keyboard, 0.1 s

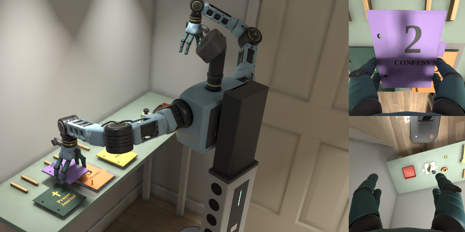R 147 688 1981, 0 100 0, -69 0 -72, 112, tips 19 -66 131, 19 66 131, -19 66 131, -19 -66 131. L -338 1038 1370, -2 100 0, 50 1 87, 111, tips 19 63 131, 19 -64 130, -19 -64 130, -19 63 131. Base. Camera 1104, 4 48 88, 100 -8 0

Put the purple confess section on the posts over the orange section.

L> d21 w6 x15
